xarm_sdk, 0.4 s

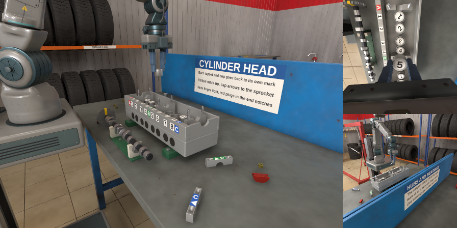R 479 -75 1065, 0 -1 -100, 100 7 0, 31. Base. Camera 84 -740 1156, 53 77 -34, 82 -57 -1
arm.set_servo_cartesian([479.3, -75.4, 1064.8, -180.0, 0.4, 94.0])
arm.set_gripper_position(242)
base.move(0.0, 0.0, 0.0)

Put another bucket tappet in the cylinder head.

arm.set_servo_cartesian([481.8, -142.7, 1007.3, -180.0, 0.8, 91.4])
arm.set_gripper_position(165)
base.move(0.1, 0.0, 0.0)
